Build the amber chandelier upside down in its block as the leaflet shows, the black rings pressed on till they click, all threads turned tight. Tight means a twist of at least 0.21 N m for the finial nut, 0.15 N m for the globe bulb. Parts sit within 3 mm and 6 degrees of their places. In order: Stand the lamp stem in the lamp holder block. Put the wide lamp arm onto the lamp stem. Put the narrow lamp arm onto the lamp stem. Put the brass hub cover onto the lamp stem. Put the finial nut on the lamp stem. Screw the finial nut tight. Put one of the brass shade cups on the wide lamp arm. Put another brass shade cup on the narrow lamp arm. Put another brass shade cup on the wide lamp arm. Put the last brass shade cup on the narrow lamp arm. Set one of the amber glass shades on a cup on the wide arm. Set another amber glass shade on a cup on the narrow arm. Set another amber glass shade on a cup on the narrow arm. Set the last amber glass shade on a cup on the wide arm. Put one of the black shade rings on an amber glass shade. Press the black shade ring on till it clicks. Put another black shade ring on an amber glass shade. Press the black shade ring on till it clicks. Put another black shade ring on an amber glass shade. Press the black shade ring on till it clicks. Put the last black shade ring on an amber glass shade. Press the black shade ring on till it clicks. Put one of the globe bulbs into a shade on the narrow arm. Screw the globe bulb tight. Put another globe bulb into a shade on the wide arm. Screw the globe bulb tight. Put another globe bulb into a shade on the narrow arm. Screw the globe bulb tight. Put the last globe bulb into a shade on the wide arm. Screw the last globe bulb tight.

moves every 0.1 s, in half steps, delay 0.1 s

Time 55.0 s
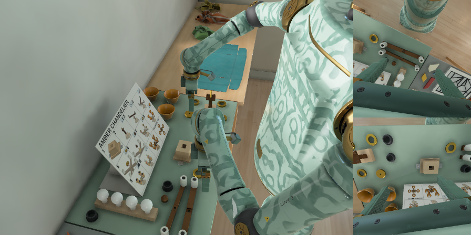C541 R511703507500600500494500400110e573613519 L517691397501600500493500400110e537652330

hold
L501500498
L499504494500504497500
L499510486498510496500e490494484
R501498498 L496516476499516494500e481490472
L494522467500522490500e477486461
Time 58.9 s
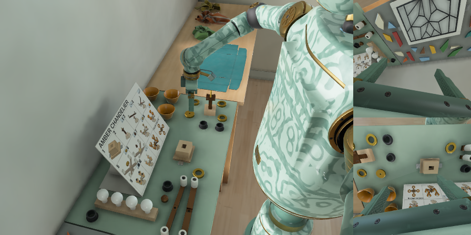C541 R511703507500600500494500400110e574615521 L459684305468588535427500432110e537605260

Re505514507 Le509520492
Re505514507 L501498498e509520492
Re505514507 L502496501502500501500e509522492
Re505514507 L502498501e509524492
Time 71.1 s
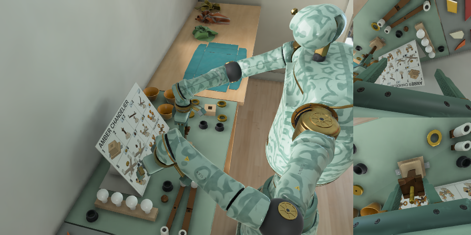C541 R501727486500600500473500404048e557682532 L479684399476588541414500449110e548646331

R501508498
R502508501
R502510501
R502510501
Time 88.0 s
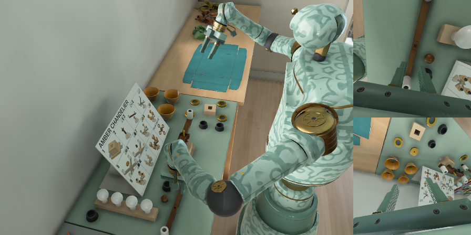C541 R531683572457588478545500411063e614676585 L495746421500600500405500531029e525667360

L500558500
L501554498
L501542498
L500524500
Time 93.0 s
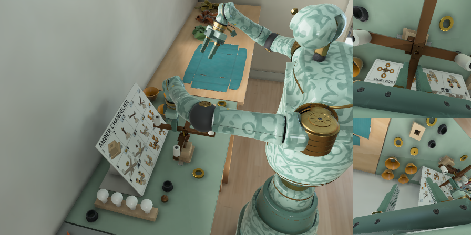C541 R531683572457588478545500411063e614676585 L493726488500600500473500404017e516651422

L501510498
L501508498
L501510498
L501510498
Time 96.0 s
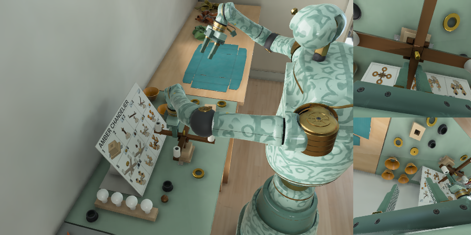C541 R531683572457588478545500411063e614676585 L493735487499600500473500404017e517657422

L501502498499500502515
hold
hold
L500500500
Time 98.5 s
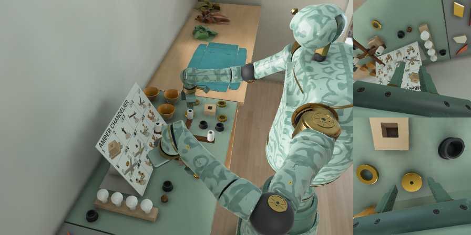C541 R511755554501600499510499400071e583699555 L481687404475589537417500444032e544644334

L495486468503508503500
hold
L500500500
hold
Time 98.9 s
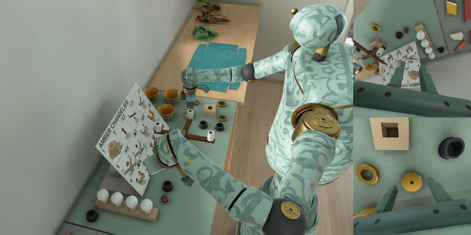C541 R511755554501600499510499400071e584699555 L480684398476588541414500449032e549645331

hold
hold
R500514500502500501500
R497528500
R497526500502498501500
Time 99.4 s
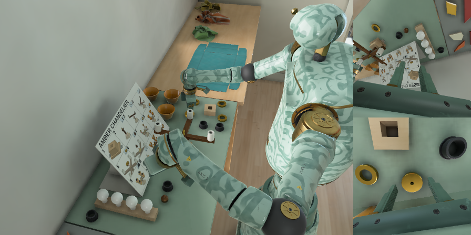C541 R511757554500600500510500400071e584699555 L480684398476588541414500449032e549645331

R497514500
R500508500
R500506500
hold
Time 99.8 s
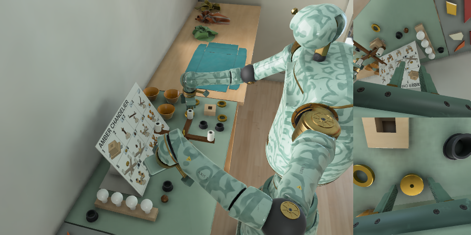C541 R511760554500600500510500401071e583700554 L480684398476588541414500449032e549645331

hold
R501498498500500500460
R501498498500500500460
R500500500500500500460
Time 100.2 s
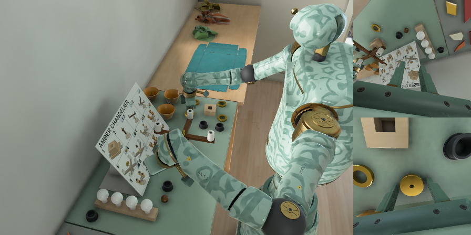C541 R511761554500600500510500401052e583700553 L480684398476588541414500449032e549645331

R500500500500500500490
R502500501500500500490
R502500501499500502490
hold
R500500500500500500500
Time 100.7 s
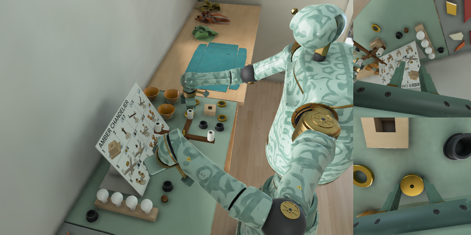C541 R511761554500600500510500401051e583700553 L480684398476588541414500449032e549645331

hold
hold
hold
R499470494
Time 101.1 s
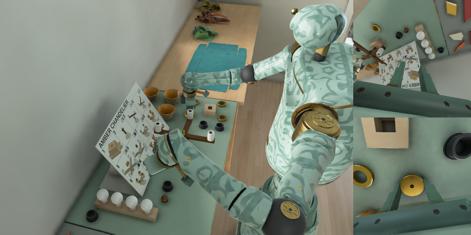C541 R511761554500600500510500401051e583700553 L480684398476588541414500449032e549645331

R499440486
R494412469
R491396451
R487388440
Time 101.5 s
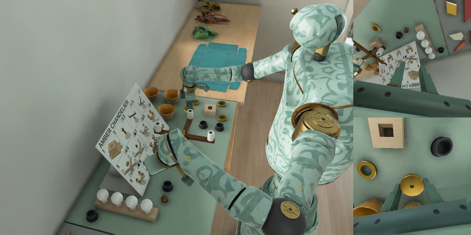C541 R510747549499600500511500401051e583699555 L480684398476588541414500449032e549645331

R486388437
R488390436
R486394435e453430513
R487416433e454432506
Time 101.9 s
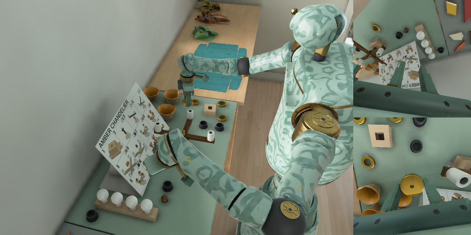C541 R507724536499600500511501401051e576691556 L480684398476588541414500449032e549645331

R486442429
R481470410
R477488391
R475500379e453498421
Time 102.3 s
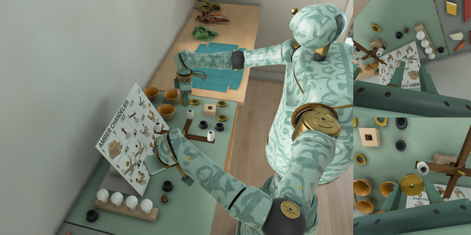C541 R503714519500600500511500401051e566680553 L480684398476588540414500449032e549645331

R473504378e458502409
R476512383e465504410
R481518397e474504415
R485526426
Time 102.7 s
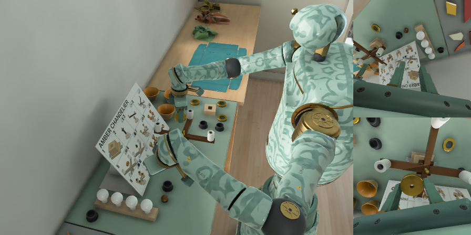C541 R498716494500600500511500401051e557679535 L480685398476588540414500449032e549645331

R491528454
R496520479
hold
R502500501
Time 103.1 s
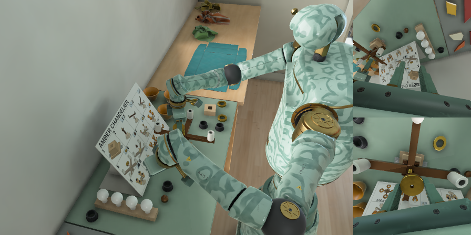C541 R496721485500600500511500401051e555681524 L480684398476588541414500449032e549645331

hold
hold
R504500501
R509500502
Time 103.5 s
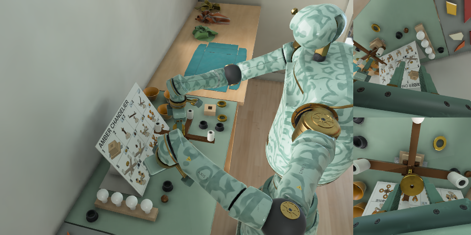C541 R496721485500600500511500401051e555681525 L480684398476588541414500449032e549645331

R513500503
R514500501
R514500501
R513500500
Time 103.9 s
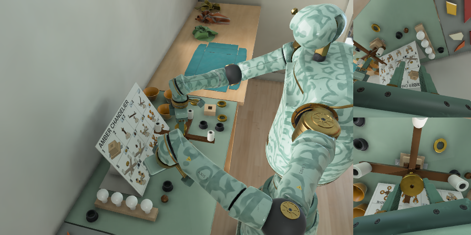C541 R498721485499600500511500401051e556682527 L480684398476588541414500449032e549645331

R512500502498500499500
R512500502
R509504502
R507506501
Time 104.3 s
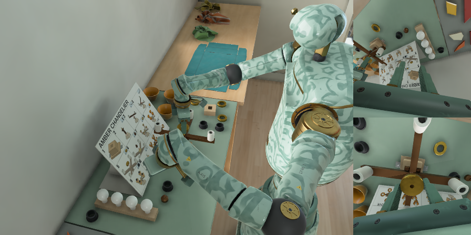C541 R501722486500600499511499401051e557683529 L480684398476588541414500449032e549645331

R504508501
R503510500
R500512500
R500510500
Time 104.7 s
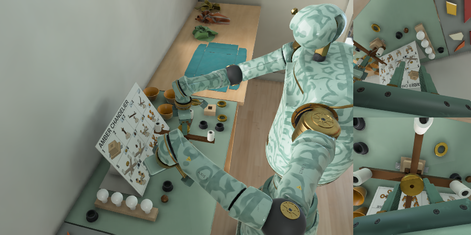C541 R501724486500600499511499401051e558685529 L480684398476588541414500449032e549645331

R501510498
R501510498
R502510501
R502510501
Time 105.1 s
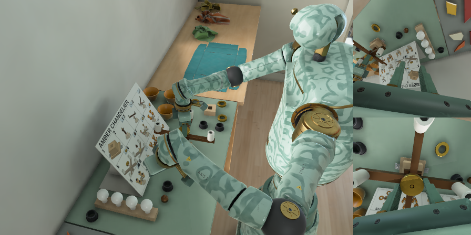C541 R501726486500600499511499401051e558686528 L480684398476588541414500449032e549645331

R502510501
R501510498
R501510498
R500510500500500500513
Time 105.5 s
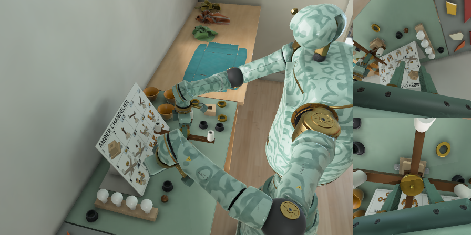C541 R501729486500600499511499401051e559687528 L480684398476588541414500449032e549645331

hold
hold
hold
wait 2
R502470504 L503528513495508496503
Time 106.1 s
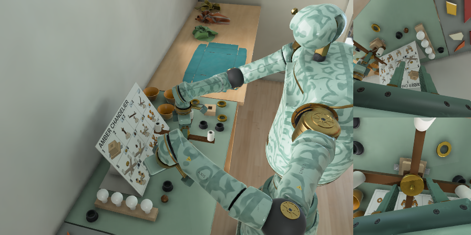C541 R501730486500600499511499401064e559688528 L480684398476588541414500449032e549645331

R506442512500498503500 L503562525488518493506
R511430534499496507500e501478547 L503594538481526492500e451506535
R519434562498494509500e514484571 L503610547476532491504e440510549
R531442589498490512500e532490593 L504618549474534491500
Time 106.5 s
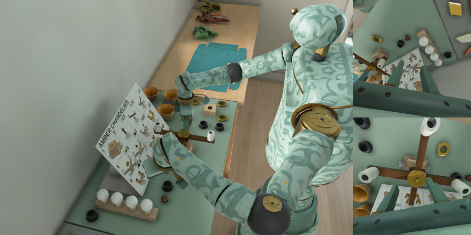C541 R503718491496600499513500401064e559684533 L481699404486593534408500462042e543646335

R538448608497486516500e550496607 L505624551471534492503
R539452617496486517500e565500607 L504624549471534494500
R541454618496486517500e574500596 L502622548471534497504
R541452618496486517500e580502586 L500618544473534499500
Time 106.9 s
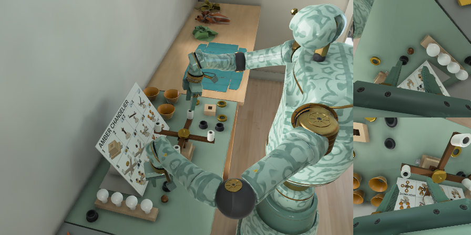C541 R510707513484599496522499402064e568683554 L481726415499599516401501487049e529652349

R541454618496486517500e583502575 L500610538476530501500
R541454618496486517500e587502568 L500590528483522502500
R542454616496486517500e587500558 L500562518489512501500
R542452616493486518500e587500548 L499532507493506502500
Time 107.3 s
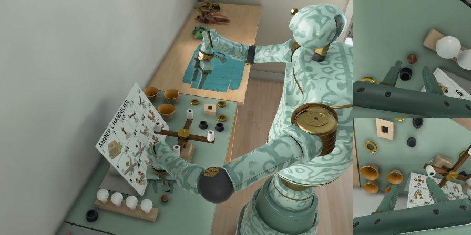C541 R519697538471595490532500405064e586684570 L481747422501600501400501506049e520662366

R542452616493486518500e581498537 L499510502
R539454614495486516500e571496530
R536458604496488515500e559494522
R530466584496490512500e543494517
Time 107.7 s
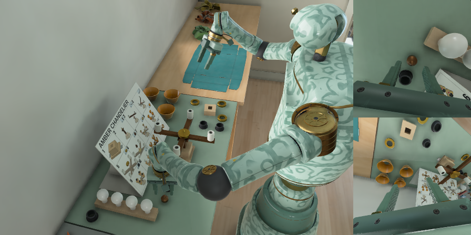C541 R527687562461590482541500409064e603684579 L481750422500600499400500508049e519664370

R522476559497492507500e528496510
R512488530499496504500
hold
hold
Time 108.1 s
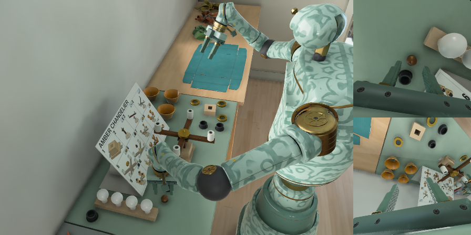C541 R531683572457587478546501411064e609682581 L481750422500600499400500508049e519664370

R500500500
L502502501
L502522501
L503544500501500498500
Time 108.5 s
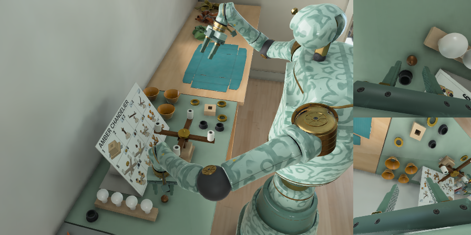C541 R531683573457588479546501411064e609683581 L481751423500600499400500508049e519664370

L503552500
L500546500
L500528500
L503512500
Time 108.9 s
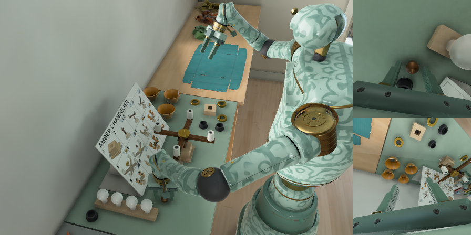C541 R531683572457588479546501411064e609683581 L482761423501600500400501508049e520670373

hold
L500500500
hold
L500498500502500501460
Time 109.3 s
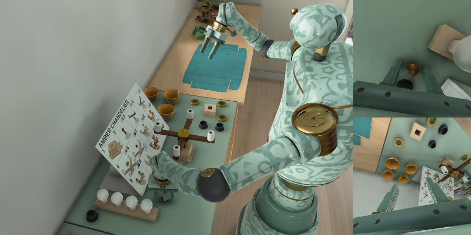C541 R531683572457588479546501411064e609682581 L482762423501600500400501508049e520671373

L501498498502500501460
L501498498500500500468
hold
hold
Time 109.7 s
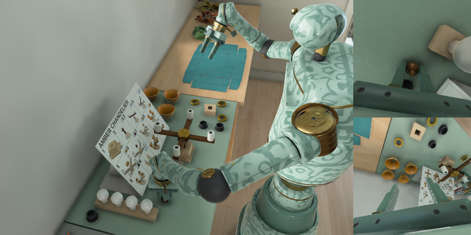C541 R531683572457588479546501411064e609683581 L482762423501600500400501508028e520671373

hold
L502472504500498500500
L504442511500490500500
L509414528500476500500
L515400545500464500500
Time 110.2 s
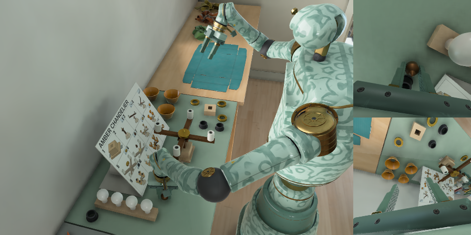C541 R531683572457588479546501411064e609683581 L482756424500600500400500505028e519668371

L518394554500456500500e483436515
L519392556500452497500
L519392556500450497500
L519396556501450498500
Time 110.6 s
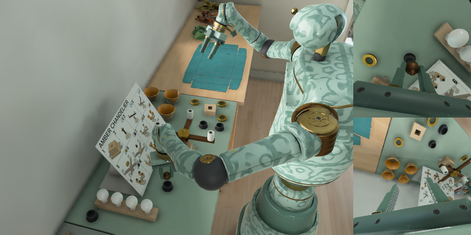C541 R531683572457588479546501411064e609682581 L485734434500600500403500475028e516655373

L519416559500450500500
L521440563500448500500
L525468580501434498500
L530486596501418498500
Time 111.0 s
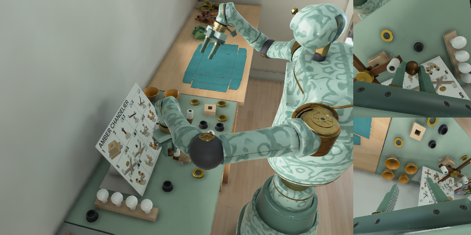C541 R531683572457588479546501411064e609683581 L489717447500600500419500441028e514643381

L533498609500408500500
L534504613500404500500
L532510606503410500500e510482608
L530518594502420501500
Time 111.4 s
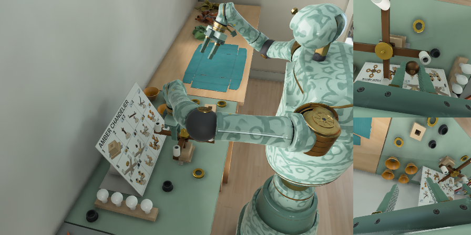C541 R531683573457588479546501411064e609682581 L495716469501600499472499404028e513638403

L521526566502442501500
L514530543502464501500
L506520518503482500500
hold
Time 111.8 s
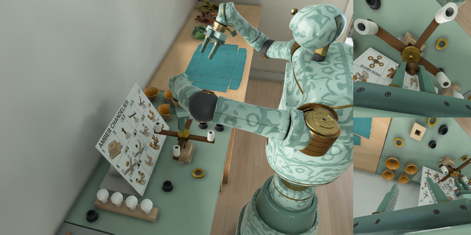C541 R531683573457588479546501411064e609683581 L500721484500600499515499401028e516638419

hold
hold
hold
L506500499499500502500
L510500500
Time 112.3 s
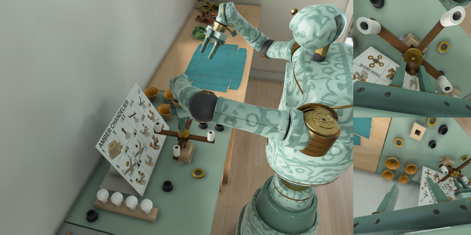C541 R531683573457588479546501411064e609683581 L500722485501600500518500402028e516639419

L513500500499500502500
L510502500
L507506501499500502500
L504510501
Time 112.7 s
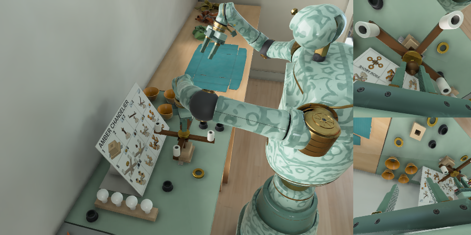C541 R531683573457588479546501411064e609683581 L502722485500600500518500402028e516638420

L503510500
L501510498
L500510497
L501510498
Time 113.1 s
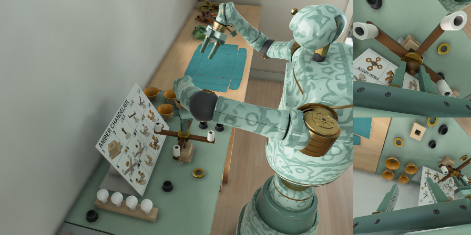C541 R531683573457588479546501411064e609683581 L502725485499600499518499402028e516640421

L501506498
hold
hold
L500500500498548499500
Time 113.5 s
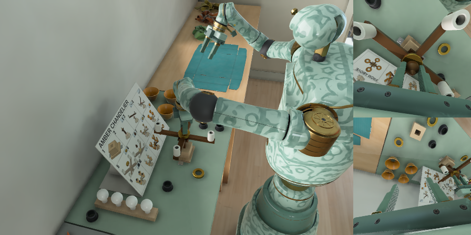C541 R531683573457588479546501411064e609683581 L503726485499600499518500402028e516641421

L500500500498594499500
L500500500498614499500
L501500498497614500500
L501500498497614500500
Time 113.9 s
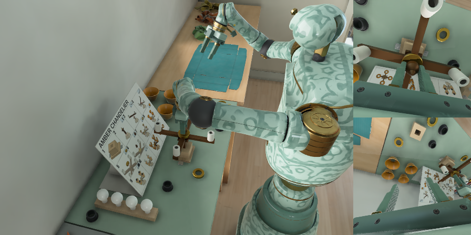C541 R531683572457588479546501411064e609683581 L502726485500600499464499407028e515645419

L501500498497616500500e499522494
L501500498497616500500
L501500498497616500500
L501500498497616500500
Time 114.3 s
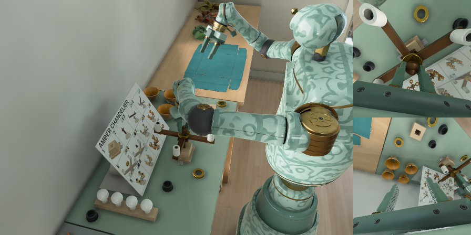C541 R531683573457588479546501411064e609682581 L503726485499600500406499465028e515651417

L501500498497616500500
L501500498497616500500
L501500498497614500500
L501500498497614500500
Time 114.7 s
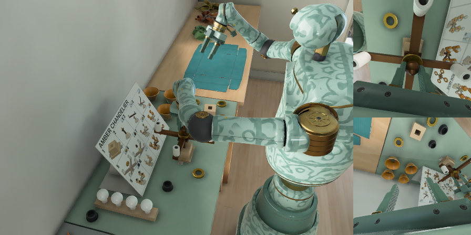C541 R531683573457588479546501411064e609683581 L503726485499600500412499547028e515656415

L501500498497616500500
L501500498496616499500
L501500498496616499500e503516503
L501500498497616500500
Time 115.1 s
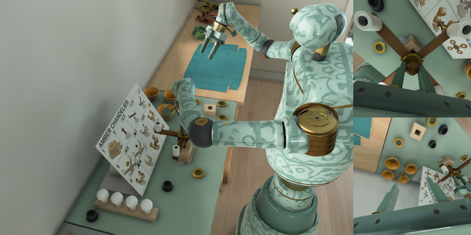C541 R531683573457588479546501411064e609682581 L503726485499600500477500597028e516662415

L501500498498616499500
L501500498496614499500
L501500498496614499500
L501500498497616500500
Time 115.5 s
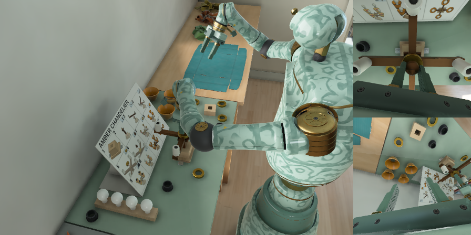C541 R531683572457588479546501411064e609683581 L503726485499600500558501582028e516666414

L500500497497616500500
L500500497497616500500
L501500498497610500500
L500500500497578500500
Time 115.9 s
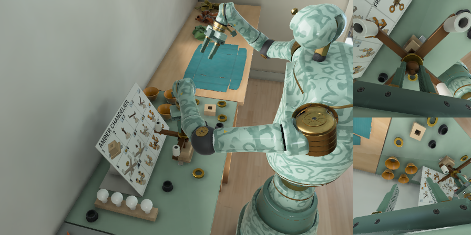C541 R531683573457588479546501411064e609683581 L503726485499600499599501510028e518670415

L500500500498542499514
L501500498500518500500
L501500498
hold
